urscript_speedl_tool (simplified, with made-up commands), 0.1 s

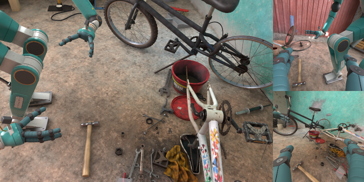R -274 622 446, 80 10 60, 61 -15 -78, 126, tips 0 -75 146, 12 74 147, -12 74 147. L -251 585 848, -26 12 -96, -96 -14 24, 126, tips 0 75 145, 12 -74 147, -12 -74 147. Camera 1002, 4 71 70, 100 -6 0

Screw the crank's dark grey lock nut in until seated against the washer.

right: speedl(in_tool([-0.091, -0.012, 0.013, 0.00, 0.00, 0.00]), a=5)
right: rq_move(0)
right: set_thumb([0.000, 0.000, 0.000])
right: set_index([0.000, 0.000, 0.000])
right: set_middle([0.000, 0.000, 0.000])
left: speedl(in_tool([-0.078, -0.013, 0.011, 0.00, 0.00, 0.00]), a=5)
left: rq_move(0)
left: set_thumb([0.000, 0.000, 0.000])
left: set_index([0.000, 0.000, 0.000])
left: set_middle([0.000, 0.000, 0.000])
